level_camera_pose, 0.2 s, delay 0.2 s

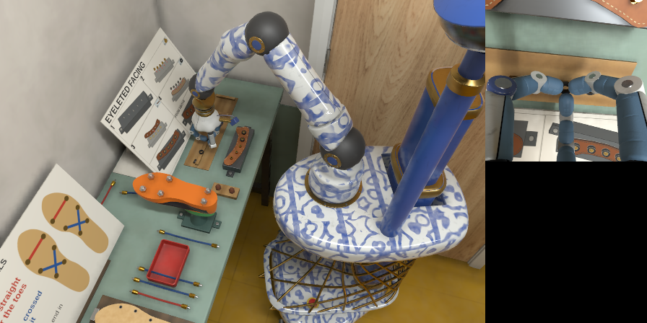R -143 1142 908, 0 100 0, -65 0 -76, 10, tips 0 -13 132, 10 6 132, -12 7 133. Base. Camera 1178, -2 81 58, 100 3 0
R464786477500600500435500424010t500500500i500500500m500500500 B500500500

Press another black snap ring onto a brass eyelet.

R484779473500600500426500433000t500505497i493497494m508495494
